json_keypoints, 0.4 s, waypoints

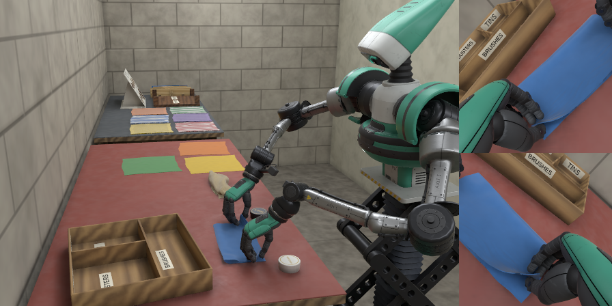R 491 -92 21, -6 9 -99, 96 26 -3, 6, tips 15 38 124, 21 58 125, 4 59 125, -13 59 122, -27 59 109. L 479 126 19, -5 -4 -100, -97 26 4, 6, tips 15 -37 124, 21 -58 125, 4 -59 125, -12 -58 122, -27 -59 109. Base. Camera 741 1238 641, -15 -95 -28, -99 16 0
{"right": {"points": [498.0, -102.7, 140.5, 478.4, -95.5, 21.6, 503.4, -88.7, 20.7], "thumb": [15.3, 37.5, 123.6], "index": [21.0, 58.4, 124.8], "middle": [3.9, 58.6, 124.9], "ring": [-12.6, 58.9, 121.6], "little": [-27.3, 59.0, 109.4]}, "left": {"points": [485.2, 131.1, 138.6, 466.5, 129.2, 19.4, 491.9, 122.5, 18.4], "thumb": [15.1, -37.4, 123.6], "index": [21.0, -58.4, 125.3], "middle": [4.2, -58.9, 125.1], "ring": [-12.4, -57.8, 121.8], "little": [-27.4, -59.1, 108.9]}, "base": [0.0, 0.0, 0.000]}

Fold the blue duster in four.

{"right": {"points": [498.5, -101.0, 140.3, 466.9, -98.8, 22.8, 506.4, -88.1, 19.5], "thumb": [14.7, 29.4, 124.4], "index": [21.0, 64.2, 125.2], "middle": [3.9, 64.8, 125.4], "ring": [-12.6, 64.8, 121.6], "little": [-27.3, 68.1, 109.4]}, "left": {"points": [486.1, 130.0, 140.3, 455.9, 131.6, 22.5, 494.6, 121.4, 19.3], "thumb": [14.9, -29.8, 124.5], "index": [21.2, -63.9, 125.3], "middle": [4.1, -63.8, 125.5], "ring": [-12.4, -63.7, 121.7], "little": [-27.4, -66.5, 109.0]}, "base": [0.2, -0.1, 0.000]}
